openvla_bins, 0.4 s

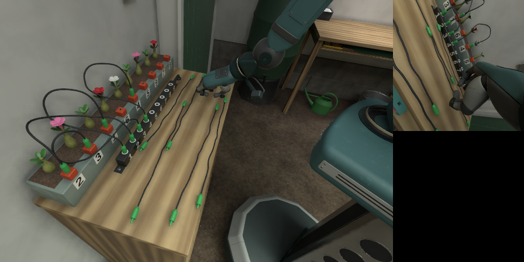R 49 -120 677, -9 35 93, -99 -10 -5, 6, tips 18 32 106, 18 62 108, 6 43 74. Base. Camera 1335, 6 -69 -72

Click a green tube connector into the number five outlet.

149 136 171 102 157 153 15 128 128 128 128 128 128 128 128 128 128 128 128
